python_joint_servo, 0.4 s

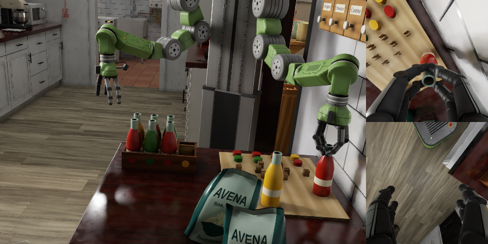R joints 24 -31 83 57 127 139 42, 418 -349 165, 0 0 -100, 49 87 0, 126, tips 18 -74 147, 18 74 147, -18 74 147, -18 -74 147. L joints 43 12 50 45 129 136 -13, 448 542 162, 0 0 -100, 15 99 0, 0, tips 19 9 145, 18 -2 146, -18 -4 146, -18 7 146. Torso joints 838. Base. Camera 1609 632 604, -84 -43 -33, -48 88 6
right.servo_j([0.425, -0.541, 1.446, 0.986, 2.218, 2.419, 0.735])
right.gripper.move(0.126)
right.move_thumb(0.018, -0.074, 0.147)
right.move_index(0.018, 0.074, 0.147)
right.move_middle(-0.018, 0.074, 0.147)
right.move_ring(-0.018, -0.074, 0.147)
left.servo_j([0.753, 0.207, 0.868, 0.789, 2.249, 2.372, -0.224])
left.gripper.move(0.000)
left.move_thumb(0.019, 0.009, 0.145)
left.move_index(0.018, -0.002, 0.146)
left.move_middle(-0.018, -0.004, 0.146)
left.move_ring(-0.018, 0.007, 0.146)
torso.move(0.838)
base.move(0.000, 0.000, 0.000)

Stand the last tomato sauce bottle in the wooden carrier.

right.servo_j([0.426, -0.543, 1.447, 0.988, 2.219, 2.418, 0.734])
left.servo_j([0.749, 0.194, 0.898, 0.791, 2.237, 2.400, -0.246])
left.move_thumb(0.019, -0.014, 0.133)
left.move_index(0.018, 0.029, 0.124)
left.move_middle(-0.018, 0.030, 0.123)
left.move_ring(-0.018, -0.026, 0.124)
